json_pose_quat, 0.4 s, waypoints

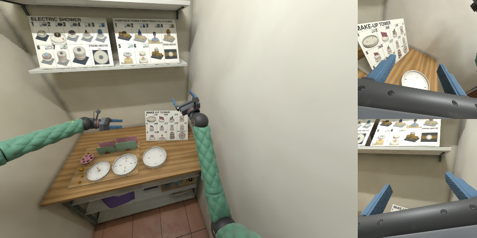R 816 48 1395, 85 48 24, 42 -87 26, 110. L 788 490 1176, 38 -89 -24, -89 -43 17, 86. Base. Camera 150 16 1715, 80 6 -59, 8 -100 0
{"right": {"position": [0.816, 0.048, 1.395], "rotation": [0.093, -0.570, -0.237, -0.782], "gripper": 0.110}, "left": {"position": [0.788, 0.490, 1.176], "rotation": [0.383, 0.693, -0.374, 0.483], "gripper": 0.086}, "base": [0.000, 0.000, 0.000]}

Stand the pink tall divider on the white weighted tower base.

{"left": {"position": [0.820, 0.505, 1.116], "rotation": [0.310, 0.744, -0.448, 0.387], "gripper": 0.055}}
